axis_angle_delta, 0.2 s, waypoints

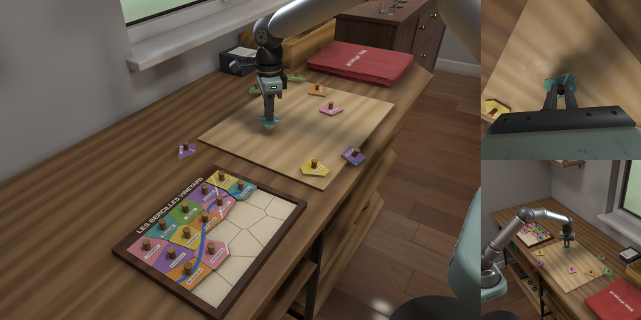R 658 -2 64, 0 0 -100, 70 -72 0, 13. Camera 175 722 555, 51 -62 -60, -79 -61 -4

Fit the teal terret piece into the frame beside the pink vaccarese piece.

position: -1.2 2.9 1.4; rotation: 0.00 0.00 -1.00 7.3; gripper: 0.0
